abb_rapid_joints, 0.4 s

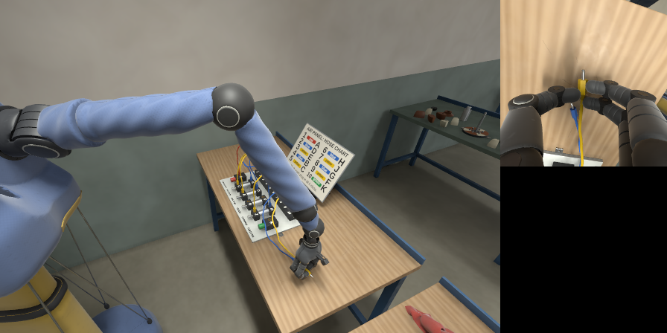R joints 32 105 -120 77 -4 26 -41, -25 -1058 898, -1 0 -100, -52 85 0, 5, tips 0 -16 159, 15 12 160, -15 9 161. Torso joints 923. Base. Camera -621 -824 1847, 82 -2 -57, -4 -100 -2
MoveAbsJ [32.2,105.4,-119.5,76.6,-4.3,25.8,-41.0], vmax, fine, tool0;
g_MoveTo 4.7;
Set_thumb [0.0,-16.4,158.5];
Set_index [15.2,12.3,160.1];
Set_middle [-15.2,9.3,161.3];
Set_torso [922.6];
Set_base [0.0,0.0,0.0];

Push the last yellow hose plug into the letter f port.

MoveAbsJ [35.8,112.9,-114.7,90.5,-13.9,17.7,-22.5], vmax, fine, tool0;
g_MoveTo 0.0;
Set_thumb [0.0,-7.4,153.5];
Set_index [15.2,4.2,156.1];
Set_middle [-15.2,0.4,156.3];
Set_base [0.0,-0.1,0.0];
